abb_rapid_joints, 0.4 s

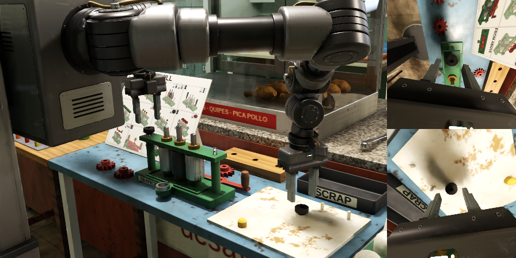R joints 93 51 -122 102 -60 -4 -106, 474 -394 63, 0 0 -100, -91 41 0, 51. L joints 106 11 -110 119 -67 6 90, 419 85 194, 0 0 -100, 96 -28 0, 51. Torso joints 804. Base. Camera -442 -908 557, 69 65 -30, 67 -74 -5
T_ROB_R: MoveAbsJ [93.0,50.8,-122.3,102.1,-60.1,-4.1,-106.4], vmax, fine, tool0;
T_ROB_R: g_MoveTo 50.9;
T_ROB_L: MoveAbsJ [106.2,11.1,-110.3,119.2,-67.5,6.0,90.1], vmax, fine, tool0;
T_ROB_L: g_MoveTo 50.9;
Set_torso [804.3];
Set_base [0.0,0.0,0.0];

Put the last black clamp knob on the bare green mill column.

T_ROB_R: MoveAbsJ [92.5,50.8,-122.4,101.7,-59.5,-4.5,-106.6], vmax, fine, tool0;
T_ROB_L: MoveAbsJ [106.2,11.0,-110.3,119.2,-67.5,6.1,90.1], vmax, fine, tool0;
Set_base [0.2,0.0,0.0];
